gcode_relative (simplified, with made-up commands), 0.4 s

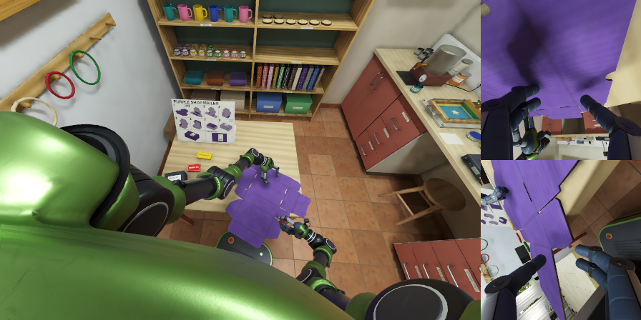R 319 -132 814, 15 81 -57, -33 -50 -80, 44, tips 0 -31 145, 12 30 146, -12 30 146. L 550 -9 828, -26 -54 -80, 86 -51 6, 61, tips 0 39 145, 12 -40 146, -12 -38 147. Base. Camera 88 24 1771, 47 19 -86, 38 -93 0

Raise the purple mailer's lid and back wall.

T1 G91 G1 X-1.9 Y41.5 Z3.0 A1.4 B-5.5 C2.7 S43.7
T2 G91 G1 X0.0 Y0.0 Z0.0 A0.0 B0.0 C0.0 S57.0
T2 M100 (index) 0.0 1.2 0.3
